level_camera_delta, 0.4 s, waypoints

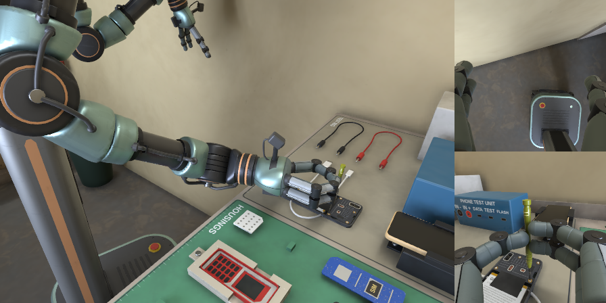R 198 319 425, 96 0 -28, -28 -2 -96, 0, tips 0 -10 130, 12 6 131, -12 6 131. L -106 238 1104, 31 93 21, 55 0 -84, 126, tips 0 75 145, 12 -74 147, -12 -74 147. Base. Camera 398, 0 51 86, 100 0 0

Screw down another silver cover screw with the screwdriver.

R497501499500542501500t500516492i500483487m500481481 L500500500 B500500500
